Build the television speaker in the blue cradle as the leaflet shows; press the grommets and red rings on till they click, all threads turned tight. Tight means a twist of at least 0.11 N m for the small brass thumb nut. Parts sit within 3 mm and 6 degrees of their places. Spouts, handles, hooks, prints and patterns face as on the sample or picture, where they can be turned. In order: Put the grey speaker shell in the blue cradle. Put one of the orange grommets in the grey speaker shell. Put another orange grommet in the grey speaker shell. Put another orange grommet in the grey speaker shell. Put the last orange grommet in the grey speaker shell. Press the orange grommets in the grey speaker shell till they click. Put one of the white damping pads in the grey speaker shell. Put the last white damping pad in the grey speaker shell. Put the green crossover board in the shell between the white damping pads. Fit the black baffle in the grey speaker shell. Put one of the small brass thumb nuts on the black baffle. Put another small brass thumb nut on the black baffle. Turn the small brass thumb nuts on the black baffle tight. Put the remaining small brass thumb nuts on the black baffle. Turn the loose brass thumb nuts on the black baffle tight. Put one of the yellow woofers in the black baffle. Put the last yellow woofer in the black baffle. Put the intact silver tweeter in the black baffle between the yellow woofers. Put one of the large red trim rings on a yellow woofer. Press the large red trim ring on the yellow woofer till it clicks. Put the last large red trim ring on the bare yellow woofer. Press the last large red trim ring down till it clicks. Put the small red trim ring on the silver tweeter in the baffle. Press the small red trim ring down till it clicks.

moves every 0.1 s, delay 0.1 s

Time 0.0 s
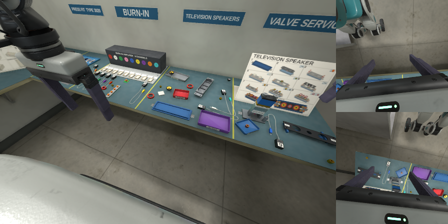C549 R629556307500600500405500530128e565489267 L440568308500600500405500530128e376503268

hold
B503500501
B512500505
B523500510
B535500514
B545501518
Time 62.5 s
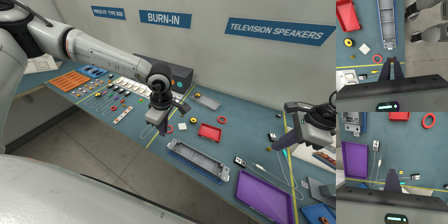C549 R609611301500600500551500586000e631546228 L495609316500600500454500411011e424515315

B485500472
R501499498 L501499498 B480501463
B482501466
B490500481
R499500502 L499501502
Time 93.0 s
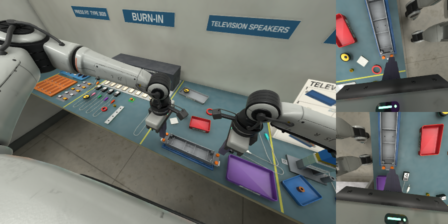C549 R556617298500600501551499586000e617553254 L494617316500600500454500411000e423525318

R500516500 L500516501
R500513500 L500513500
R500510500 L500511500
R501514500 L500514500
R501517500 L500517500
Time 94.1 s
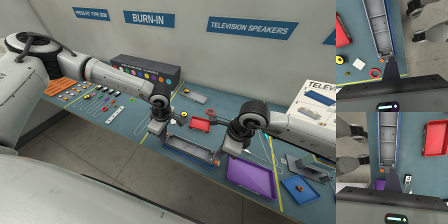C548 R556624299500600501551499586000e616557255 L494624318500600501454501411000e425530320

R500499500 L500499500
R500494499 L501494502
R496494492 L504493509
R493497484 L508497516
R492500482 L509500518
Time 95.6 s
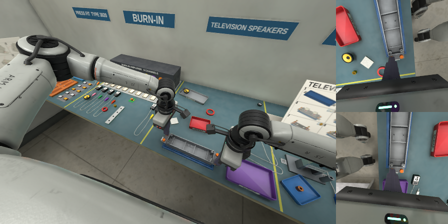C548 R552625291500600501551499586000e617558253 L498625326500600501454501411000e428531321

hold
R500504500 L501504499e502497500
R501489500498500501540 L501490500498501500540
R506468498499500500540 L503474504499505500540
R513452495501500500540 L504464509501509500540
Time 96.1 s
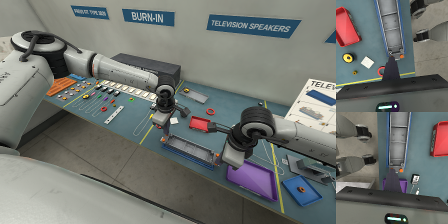C549 R552621289500600499551501586000e617557252 L498621325500600499453499412000e427529319

R525456491501500500540 L505477514501513500540
R537465489499500500540 L508493518500517500533
R542468488499500500540 L509501519500519500500
R541469487500500500523 L508502519500519500500
R533476489 L507503519500519500500
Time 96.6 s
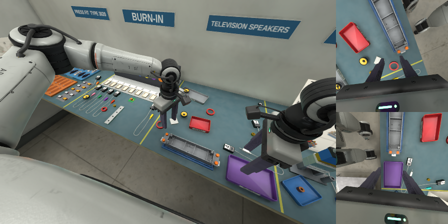C549 R569599284500600500552500586080e626546240 L501613334500600500429500429057e430526319

R524483492 L508503520500519500500
R513492496 L508504520500518500500
R504498499 L508504520501518500500
L508503520501519500500
L508503518501518500500
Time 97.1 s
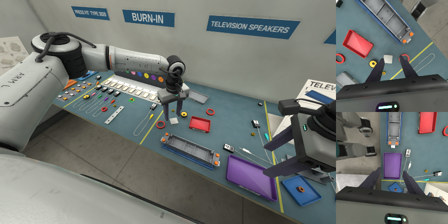C549 R578592281500600500551500586080e631542230 L506615345500600500409500458057e436530320

L507503515500514500500
L505502511500511500500
L502501506
hold
hold
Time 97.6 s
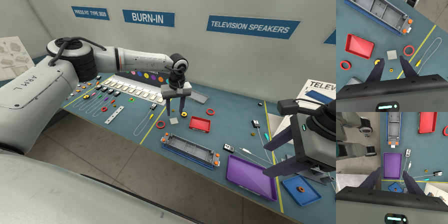C549 R578593282500600500552500586080e631542230 L508616351500600500403500477057e442532321

hold
L500513500
L500526500
L500534499e503515500
L500533500e506513500
L500525500
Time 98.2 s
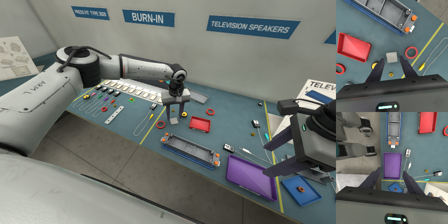C549 R578593282500600500552500586080e631542230 L508627351500600500403499477057e443537321

L501515500
L500507500
hold
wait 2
L500500500500500500480
hold
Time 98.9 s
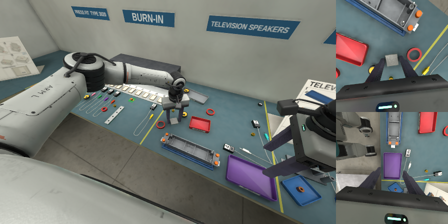C549 R578593282500600500552500586080e631542230 L508633351500600500403500477057e444540321

hold
hold
hold
hold
L500494500
L500482500
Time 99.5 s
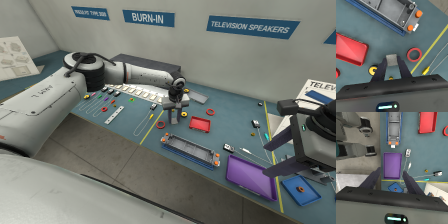C549 R578593282500600500552500586080e631542230 L508633351500600500403500477038e444540321

L500468498500501500500
L500459493500503500500
L502463484500508500500
L503480473500514500500
L504494466500517500500
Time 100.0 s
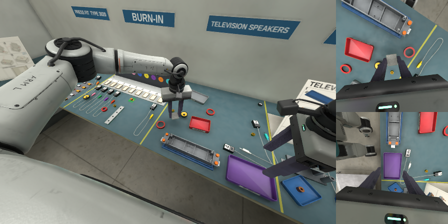C549 R578593282500600500552500586080e631542230 L509616347500600500401500483038e441532321

L504498464500518500500
L504499464499518500500
L504501464499518500500
L504501464499518500500
L503500464500518500500e505494499
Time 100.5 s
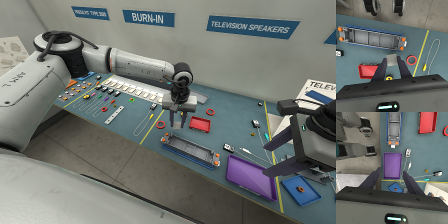C549 R578593282500600500552500586080e631542230 L511615328500600500401500517038e438529320

Re500497500 L503500468500516500500
L503500476499512500500
L502500485499507500500
hold
L500500499
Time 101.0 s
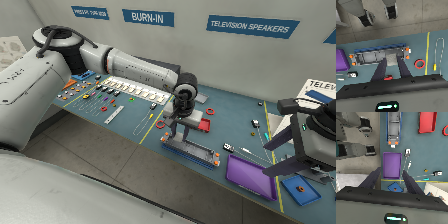C549 R578592282500600500552500586080e631541230 L512614313500600500409500541038e440527320

hold
hold
L500512500500501500500
L500524500
L500526500
L500522500
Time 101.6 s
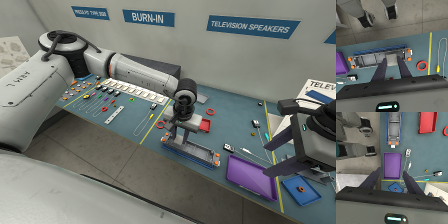C549 R578592282500600500552500586080e631541230 L512620313500600500410500543038e441530321

L500516500
L500512500500500500513
L500506500
hold
hold
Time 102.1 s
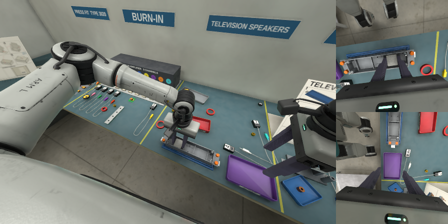C549 R578592282500600500552500586080e631541230 L512628313500600500409500543046e442535321

L500499500
L500495501
L500489501
L499476500
L497465501500498500505
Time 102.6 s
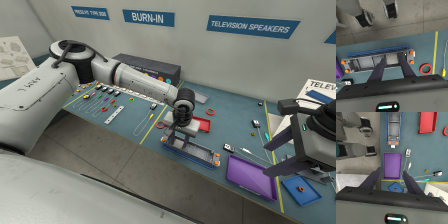C549 R578592282500600500552500586080e631541230 L512625313500600500409500543051e442533321

L486463507500494500500
L474466514500489501500
L465473518500485500500
R498499501 L460479520499483500500e459488491
R488497505500499500500 L458481521499483501500
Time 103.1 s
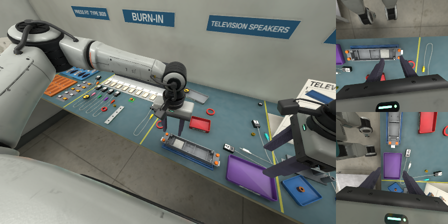C549 R578592282500600500552500586080e631541230 L502607318501600501404500528056e428524319

R475495510500498500500 L458481521500483501500
R462493516499497500500 L458481522500482500500
R454490519500496500500e476486549 L458481522500482500500
R451490520500496500500 L458481522500483501500
R451490520500496500500e467486545 L458481522500483501500e485499490
